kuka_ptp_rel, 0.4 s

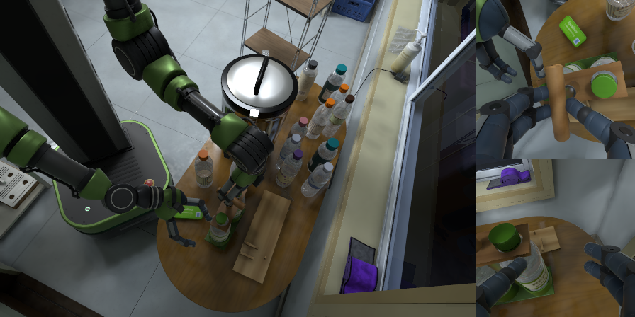R joints -42 23 33 98 -29 0, 531 223 648, 71 39 -59, 48 -88 0, 66, tips 0 -42 145, 12 41 147, -12 41 146. L joints 19 10 83 -15 -92 -96, 507 333 722, 9 -42 -90, -21 88 -43, 14, tips 0 19 144, 12 -14 147, -12 -10 145. Torso joints 596. Base. Camera 717 173 1435, -38 29 -88, 47 88 9

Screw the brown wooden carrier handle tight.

R: PTP_REL {A1 -0.01, A2 0.73, A3 -1.38, A4 1.16, A5 -0.08, A6 -1.31}
R: GRIP(65.9)
L: PTP_REL {A1 -0.27, A2 1.32, A3 -1.80, A4 1.24, A5 4.34, A6 -15.04}
L: GRIP(0.0)
L: SET_middle({middle_x 0.0, middle_y -2.8, middle_z 0.5})
